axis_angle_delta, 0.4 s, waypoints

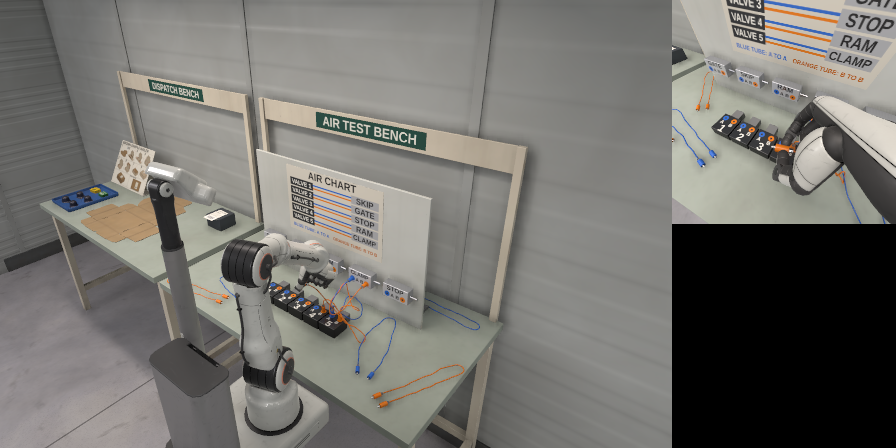R 465 254 1062, -14 44 -89, 99 11 -10, 0, tips 24 50 154, 26 79 156, 9 65 89, -14 62 79, -31 60 71. Base. Camera -537 -763 2063, 67 57 -46, 64 -77 -2

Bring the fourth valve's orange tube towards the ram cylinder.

position: 1.3 0.6 0.3; rotation: 0.00 0.07 -1.00 9.4; gripper: 0.0; thumb: 0.3 2.1 -1.0; index: 0.4 -1.9 -1.1; middle: 0.0 0.0 0.0; ring: 0.0 0.0 0.0; little: 0.1 0.0 0.0
base: 0.0 0.0 0.0
